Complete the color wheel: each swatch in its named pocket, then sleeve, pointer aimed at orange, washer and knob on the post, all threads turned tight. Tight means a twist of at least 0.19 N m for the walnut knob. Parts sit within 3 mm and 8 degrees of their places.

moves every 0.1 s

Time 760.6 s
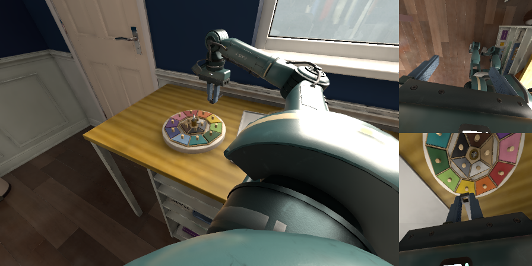C540 R511577394500600499419500558018e568540346 L403507205499600500561501579110e438479143 E448540

R444508474501478500500e476502513
R454512479500488500500
R471516487
R487517494
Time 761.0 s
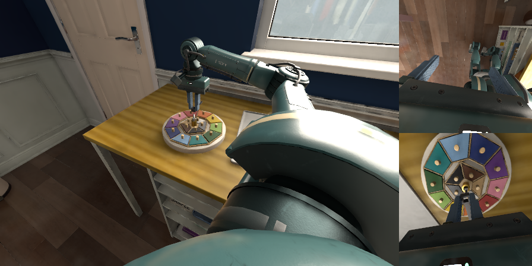C540 R495582386501600500410501544018e558541350 L403507205499600500561501579110e438479143 E448540

R497511498
hold
hold
hold
R501508501
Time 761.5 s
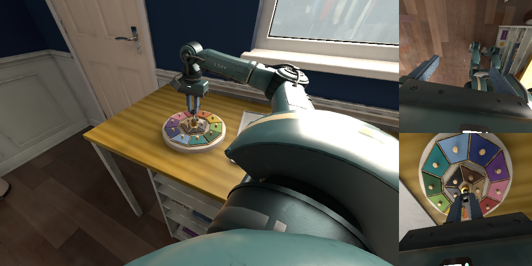C540 R494585386500600500410500544018e558542350 L403507205499600500561501579110e438479143 E448540

R501515501500499500500
R501516501
R500514501
R500511500
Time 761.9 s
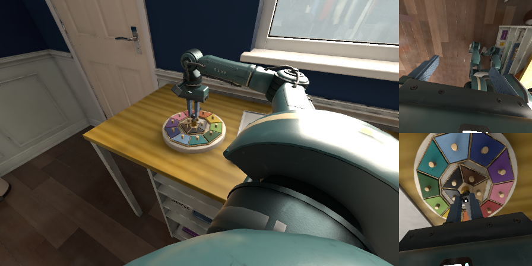C540 R494590386500600500410500543018e559543350 L403507205499600500561501579110e438479143 E448540

R500509500
hold
hold
R500500500
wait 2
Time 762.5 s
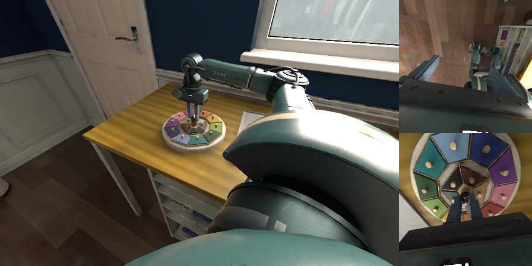C540 R494593386500600500410500543018e559544350 L403507205499600500561501579110e438479143 E448540

R500503500
R500505500
R500505500
hold
R500503500500500500500
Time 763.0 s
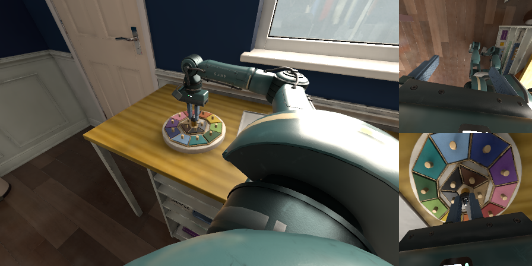C540 R494594386500600500410500543018e559544350 L403507205499600500561501579110e438479143 E448540

hold
R500500500
hold
hold
hold
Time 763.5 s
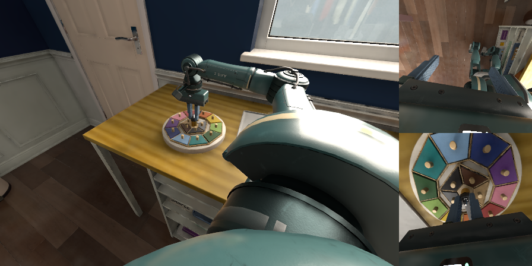C540 R494594386500600500410500544018e559544349 L403507205499600500561501579110e438479143 E448540

R500500501500500500516
hold
hold
hold
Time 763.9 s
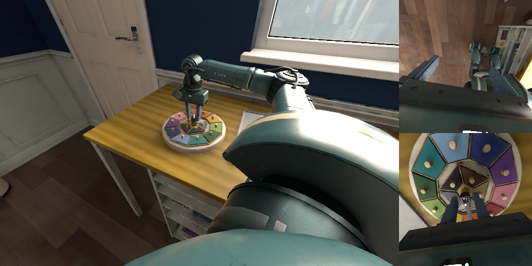C540 R494594386500600500410500543034e559544349 L403507205499600500561501579110e438479143 E448540

hold
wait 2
R500494499
R500486499
R503471499500501500500
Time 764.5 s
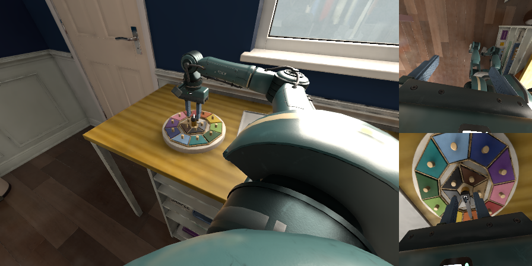C540 R494590386500600500410500544034e559543350 L403507205499600500561501579110e438479143 E448540

R508459500500503500500
R524457499500507500500
R542466497500511500500
R556479496500515500500
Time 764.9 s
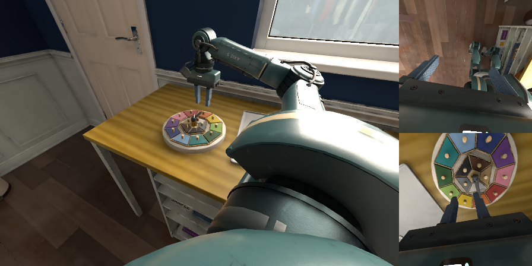C540 R507574385500600500416500554034e565540347 L403507205499600500561501579110e438479143 E448540

R561491496500517500500
R563499496499517500500
R563501496500517500500
R564501496500518499500
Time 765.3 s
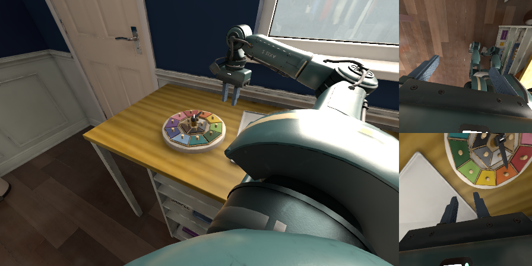C540 R529573384500600500429499571034e583536335 L403507205499600500561501579110e438479143 E448540

R564500496500518499500e533495465
R563500496499518500500e528498466
R563500496499518500500e523498469
R564500496500518500500
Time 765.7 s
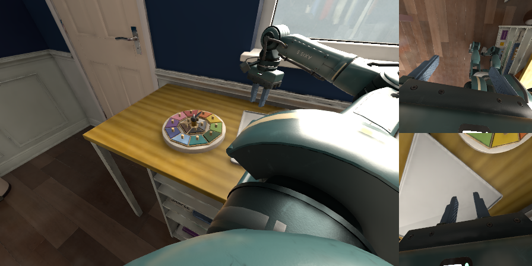C540 R556573382500600500450500587034e596534321 L403507205499600500561501579110e438479143 E448540

R564500496500518500500
R564501496500518500500
R562501497500517499500e510487476
R564500497500518499500e507487482
